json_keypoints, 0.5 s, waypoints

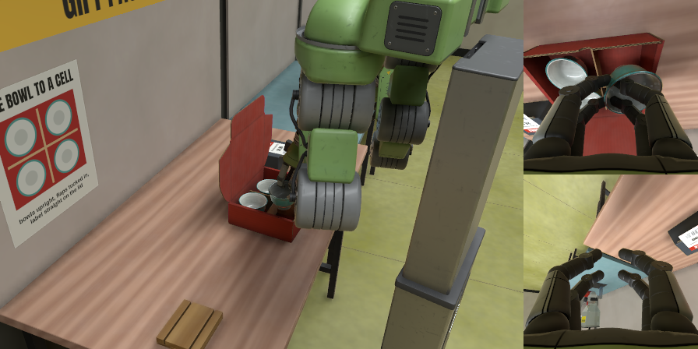R 291 -565 218, 35 -31 -88, 67 74 0, 22, tips 19 -19 146, 18 19 146, -18 19 146, -18 -19 147. L 335 -147 125, 21 3 -98, -2 100 3, 0, tips 18 7 145, 18 -6 145, -18 -7 145, -18 6 145. Base. Camera -201 848 830, 46 -73 -51, -83 -55 3
{"right": {"points": [249.1, -527.2, 324.1, 277.1, -580.2, 218.0, 305.4, -548.8, 218.2], "thumb": [18.7, -19.3, 146.4], "index": [18.4, 19.0, 146.4], "middle": [-18.4, 18.9, 146.5], "ring": [-18.4, -18.8, 146.6]}, "left": {"points": [309.6, -150.6, 241.9, 334.7, -137.0, 124.9, 335.2, -157.0, 124.4], "thumb": [17.9, 7.3, 145.2], "index": [18.4, -6.4, 145.0], "middle": [-18.4, -7.3, 145.3], "ring": [-18.4, 6.0, 145.3]}, "base": [0.0, 0.0, 0.000]}

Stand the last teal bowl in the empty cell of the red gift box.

{"right": {"points": [249.1, -527.5, 324.0, 277.0, -580.5, 217.9, 305.4, -549.1, 218.1], "thumb": [18.7, -18.9, 146.4], "index": [18.4, 18.6, 146.3], "middle": [-18.4, 18.5, 146.4], "ring": [-18.4, -19.2, 146.7]}, "left": {"points": [309.1, -150.9, 204.6, 334.3, -137.2, 87.6, 334.7, -157.2, 87.1], "thumb": [19.5, -20.8, 126.1], "index": [16.4, 31.6, 117.0], "middle": [-20.4, 32.7, 114.3], "ring": [-20.4, -33.0, 116.3]}, "base": [0.0, -0.2, 0.000]}
